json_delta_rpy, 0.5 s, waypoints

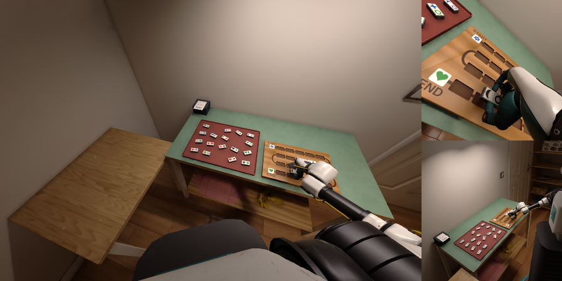R 333 -542 55, 0 0 -100, 87 -50 0, 13, tips 17 27 107, 17 66 108, 6 45 63, -10 43 56, -22 42 50. Base. Camera 66 -23 744, 65 -14 -75, -21 -98 0

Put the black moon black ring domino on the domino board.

{"arm": {"position": {"x": -4.3, "y": 2.1, "z": -14.5}, "rotation": {"roll": -0.1, "pitch": -0.5, "yaw": 0.0}, "grip": 0.00, "thumb": {"thumb_x": 0.1, "thumb_y": 5.4, "thumb_z": -1.8}, "index": {"index_x": 1.2, "index_y": -7.1, "index_z": -2.9}, "middle": {"middle_x": 0.0, "middle_y": 0.0, "middle_z": -0.1}, "ring": {"ring_x": -0.3, "ring_y": -0.6, "ring_z": 0.3}, "little": {"little_x": 0.4, "little_y": 0.0, "little_z": 0.0}}, "base": {"forward": 0.4, "left": 0.0, "turn_left": 0.0}}
